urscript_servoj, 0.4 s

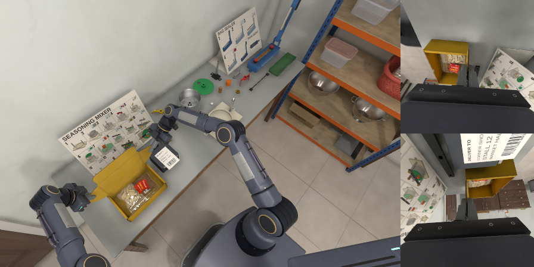R joints 12 70 15 43 17 71 -103, 664 -95 171, 0 77 -64, -100 0 0, 2. L joints 13 63 17 39 -15 79 -93, 664 226 190, 0 -36 -93, 100 0 0, 2. Torso joints 571. Base. Camera 196 99 1151, 31 -38 -87, -73 -68 4
servoj([0.2054, 1.2229, 0.2578, 0.7565, 0.2954, 1.2425, -1.7894]) # right
rq_move(250) # right
servoj([0.2238, 1.1064, 0.2957, 0.6853, -0.2540, 1.3718, -1.6149]) # left
rq_move(249) # left
set_torso([0.571])
set_base([0.000, 0.000, 0.0000])

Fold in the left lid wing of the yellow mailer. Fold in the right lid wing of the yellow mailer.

servoj([0.2272, 1.1489, 0.2627, 0.9189, 0.3250, 1.0915, -1.7645]) # right
rq_move(255) # right
servoj([0.2348, 1.0558, 0.2847, 0.7864, -0.2400, 1.2907, -1.5232]) # left
rq_move(255) # left
